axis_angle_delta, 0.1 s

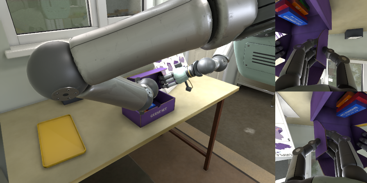R 523 -9 153, 80 35 -48, -44 90 -8, 0, tips 0 -10 142, 23 14 148, 0 7 146, -23 1 142. L 517 189 153, 83 -30 -48, 37 92 7, 0, tips 0 11 143, 23 -11 148, 0 -5 146, -23 1 143. Base. Camera -101 609 544, 72 -52 -46, -60 -80 -2

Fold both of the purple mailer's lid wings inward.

right position: -1.1 0.7 -1.3; rotation: -0.16 -0.90 0.40 3.8; thumb: 0.0 1.5 -0.7; index: 0.0 -1.4 -0.6; middle: 0.0 -0.6 -0.3; ring: 0.0 0.0 0.0
left position: -0.9 -0.7 -1.1; rotation: 0.08 -0.88 -0.47 4.3; thumb: 0.0 -1.6 -0.7; index: 0.0 2.1 -1.1; middle: 0.0 0.5 -0.2; ring: 0.0 0.0 -0.1
